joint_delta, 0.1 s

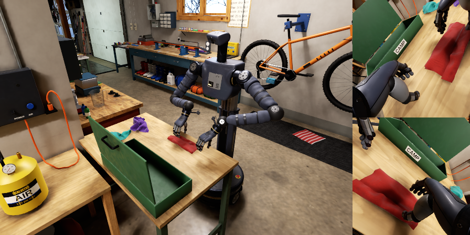R joints 26 26 -63 119 2 -86 61, 432 -38 71, 3 3 -100, 99 11 3, 62, tips 15 9 124, 21 86 125, 4 86 125, -12 87 122, -28 89 109. L joints 45 64 -77 120 30 -43 46, 452 196 77, 5 -4 -100, -88 47 -6, 49, tips 15 -15 124, 21 -79 125, 4 -79 125, -13 -79 121, -28 -81 110. Torso joints 765. Base. Camera 1371 953 926, -59 -66 -46, -74 68 -2

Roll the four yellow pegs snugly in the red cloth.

R486535507531511519494499t500499500i500499500m500499500r500498500l500499500 L466465514541414410607503t500502500i500498500m500499500r500498500l500499499 B500500500
